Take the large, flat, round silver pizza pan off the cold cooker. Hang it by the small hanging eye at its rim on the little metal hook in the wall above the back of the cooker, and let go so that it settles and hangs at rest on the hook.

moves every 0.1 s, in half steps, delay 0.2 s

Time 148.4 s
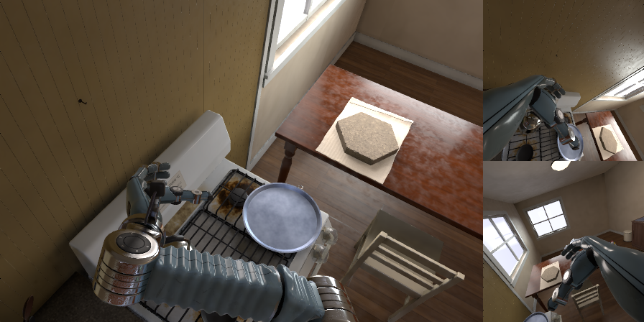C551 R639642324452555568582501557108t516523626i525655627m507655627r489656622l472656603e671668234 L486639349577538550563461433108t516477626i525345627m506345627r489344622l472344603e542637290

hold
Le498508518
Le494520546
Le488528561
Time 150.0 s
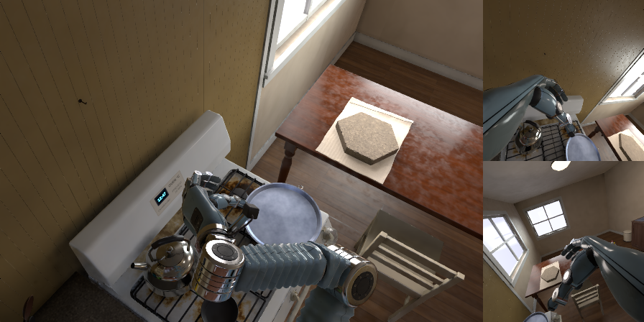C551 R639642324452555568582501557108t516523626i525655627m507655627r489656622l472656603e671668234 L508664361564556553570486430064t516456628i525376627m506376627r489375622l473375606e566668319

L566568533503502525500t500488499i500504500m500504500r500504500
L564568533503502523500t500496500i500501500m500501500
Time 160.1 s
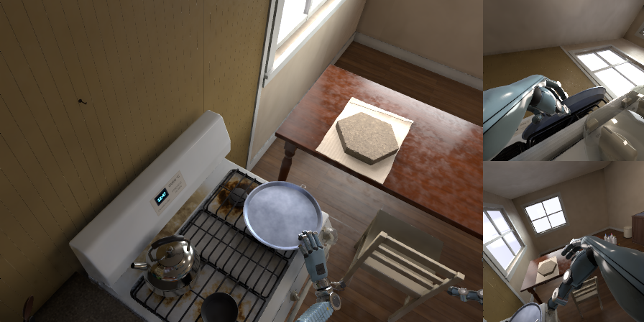C551 R639679324452555568582501557108t516523626i525655627m507655627r489656622l472656603e672714252 L594827417470549582517587454003t519417625i525398624m507397626r489399623l481439572e566804315

hold
L502486500498502500500
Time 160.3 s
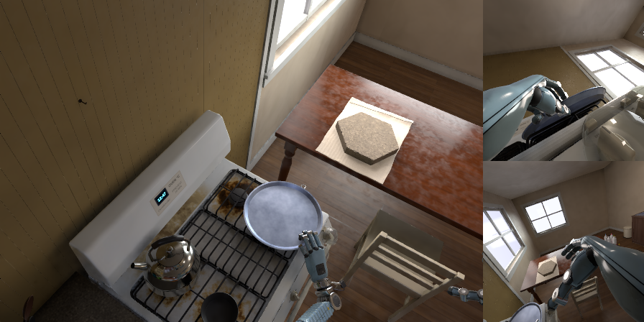C551 R640679324452555568582501557108t516523626i525655627m507655627r489656622l472656603e672714252 L594827417470549582517587454003t519417625i525398624m507397626r489399623l481439572e567803315

L502470500500502500500
L500454502502502500500l499497505
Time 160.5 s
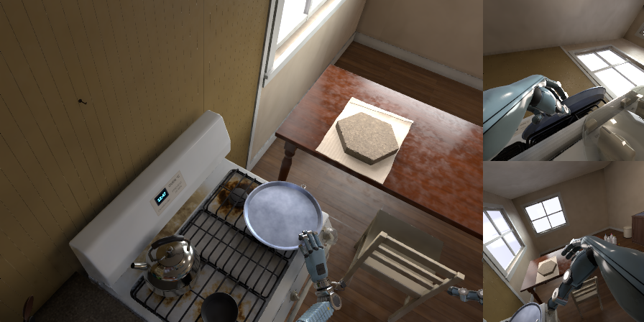C551 R639679324452555568582501557108t516523626i525655627m507655627r489656622l472656603e672714252 L594827417470549582517587454003t519417625i525398624m507397626r489400623l481439572e567803315

L497442503504502501500l499498505
L495436503508502502500l499497505
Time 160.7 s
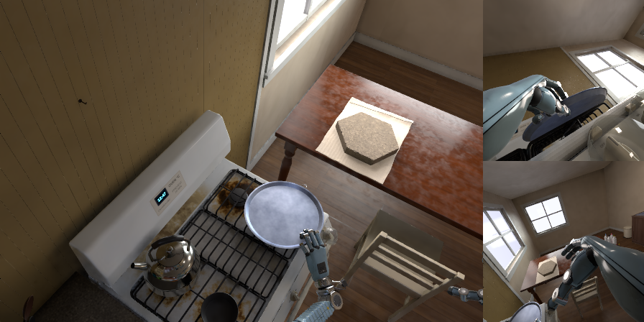C551 R640679324452555568582501557108t516523626i525655627m507655627r489656622l472656603e672714252 L594823417470548582516588454002t519416625i525399624m507398626r489400622l480439573e563806315

L495434505511502505500m500505499l499497505
L490434506517500506500m500505499l499497505
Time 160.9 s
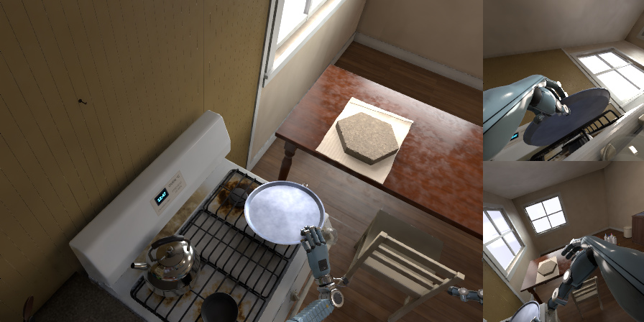C551 R639679324451555568582501557108t516523626i525655627m507655627r489656622l472656603e672714252 L594816418470547583516589456000t519416624i525399624m507399626r489400622l480437576e559808316

L488436508521500507500m500505499l499497505
L488436510523500507500l500498504
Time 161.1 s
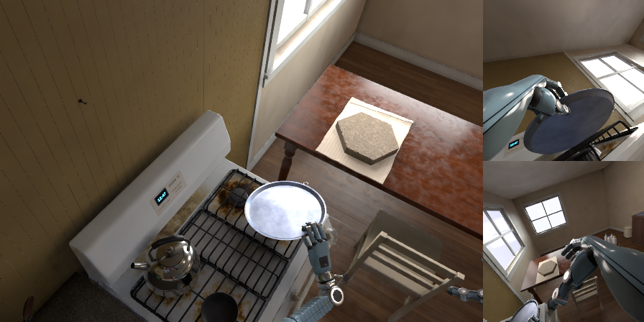C551 R639679324451555568582501557108t516523626i525655627m507655627r489656622l472656603e672714252 L593808419469542585513591460000t519415624i525400624m507400626r489400622l479435579e555808317

L487436511525500508500
L488436508523500507500
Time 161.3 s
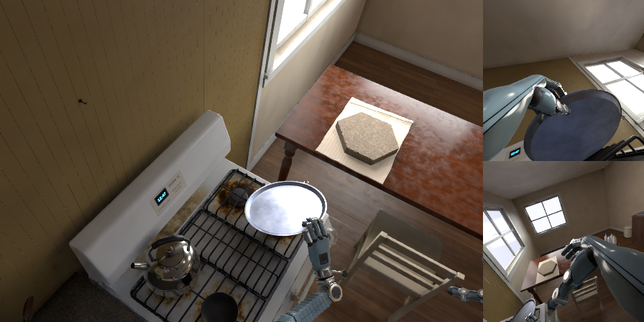C551 R639679325451555568582501557108t516523626i525655627m507655627r489656622l472656603e672714252 L592801420468534589511594468000t519415624i525400624m507401626r489400622l479433583e554807319

L490434506521500507500l501501500
L493438503519500506500m500504499
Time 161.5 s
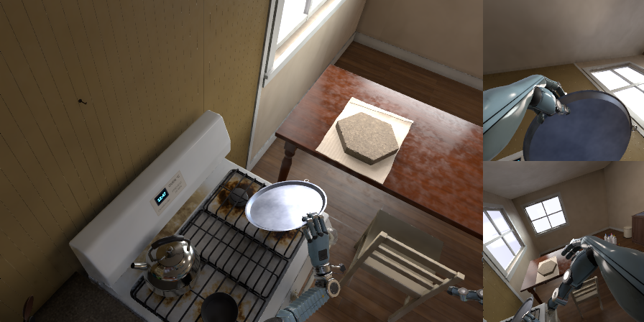C551 R639679325452555568582501557108t516523626i525655627m507655627r489656622l472656603e672714252 L590794421467524591508597477000t520414624i525399625m507402626r489400622l479433584e553805321

L496444501517500508500m500505499
L498464500513502505500
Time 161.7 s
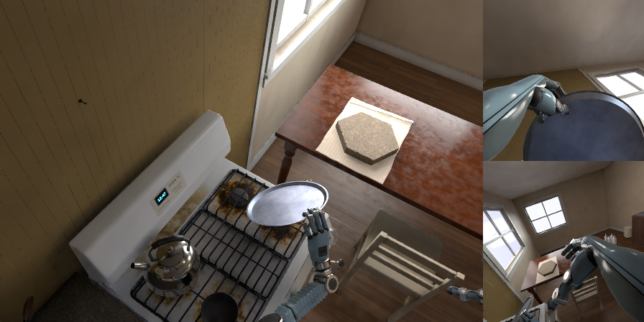C551 R639679325452555568582501557108t516523626i525655627m507655627r489656622l472656603e672714252 L589786422466517593506598484000t520414624i525398625m507401626r489400622l480433584e551803324

Lr500502499
Lr499503499
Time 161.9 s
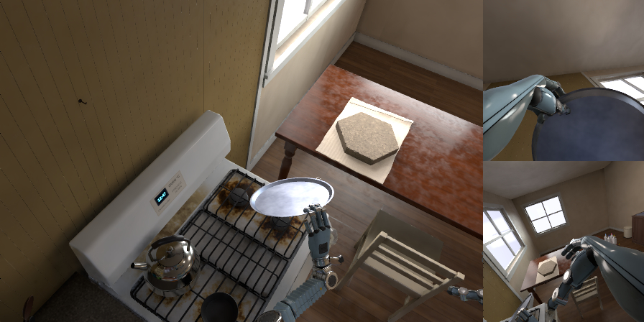C551 R639679325452555568582501557108t516523626i525655627m507655627r489656622l472656603e672714252 L589781422466512593504599489000t520414624i525398625m507401627r489400623l480434584e550801325

Lr499503499
hold
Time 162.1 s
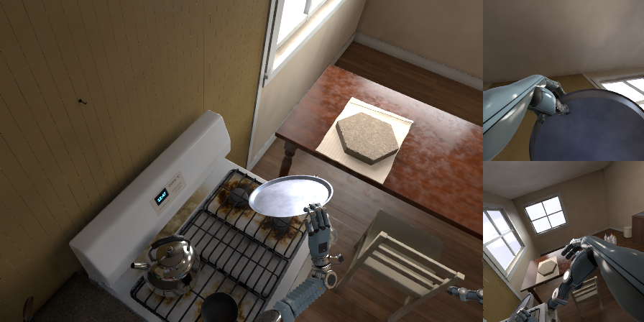C551 R639679325452555568582501557108t516523626i525655627m507655627r489656622l472656603e672714252 L589780422467511594504599490000t520414624i525398625m507401627r489400622l480434584e550801326

L498496498503498503500
R498494498 L498492498
